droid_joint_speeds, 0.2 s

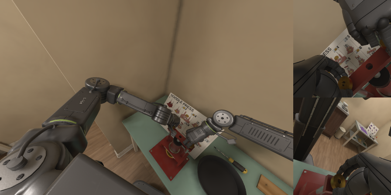R joints 79 43 -98 105 115 -65 -77, 390 -92 290, -1 -1 -100, -63 78 0, 22, tips 10 21 105, 20 56 105, 5 55 105, -8 36 47, -18 35 43. L joints 78 34 -102 120 38 -62 69, 448 16 288, -1 0 -100, -85 52 1, 22, tips 14 -21 105, 20 -56 105, 5 -56 105, -8 -36 47, -18 -35 43. Torso joints 930. Base. Camera 130 34 804, 65 29 -70, 41 -91 0

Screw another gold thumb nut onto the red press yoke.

[-0.01, 0.19, -0.03, 0.22, -0.19, 0.41, 0.62, 0.90, 0.008, 0.000, -0.004, 0.000, 0.000, 0.000, 0.000, 0.000, 0.000, 0.000, 0.000, 0.000, 0.000, 0.000, 0.000, 0.15, 0.09, -0.13, -0.12, 0.41, 0.57, -0.84, 0.91, -0.007, 0.005, 0.005, 0.000, 0.000, 0.000, 0.000, 0.000, 0.000, 0.000, 0.000, 0.000, 0.000, 0.000, 0.000, -0.002, 0.000, 0.000, 0.00]
